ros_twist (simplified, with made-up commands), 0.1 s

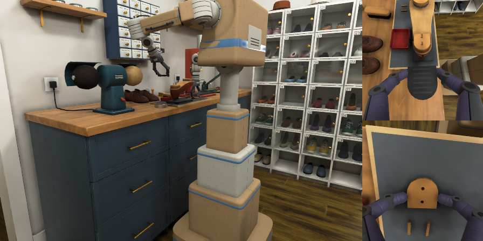R 455 -375 915, 0 0 -100, -6 100 0, 49, tips 0 -33 131, 0 32 131. L 430 41 1107, 0 -57 -82, -100 -1 0, 47, tips 0 31 146, 0 -32 146. Base. Camera -510 1153 1135, 57 -79 -22, -81 -59 0

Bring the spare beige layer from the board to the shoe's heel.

right_twist: {linear: {x: 0.000, y: 0.000, z: 0.000}, angular: {x: 0.00, y: 0.00, z: 0.00}}
right_gripper: {position: 0.034}
right_thumb: {thumb_x: 0.000, thumb_y: 0.000, thumb_z: 0.021}
right_index: {index_x: 0.000, index_y: -0.033, index_z: -0.007}
left_twist: {linear: {x: 0.000, y: 0.000, z: 0.000}, angular: {x: 0.00, y: 0.00, z: 0.00}}
left_gripper: {position: 0.032}
left_thumb: {thumb_x: 0.000, thumb_y: 0.000, thumb_z: 0.000}
left_index: {index_x: 0.000, index_y: 0.000, index_z: 0.000}
cmd_vel: {linear: {x: 0.000, y: 0.000}, angular: {z: 0.00}}
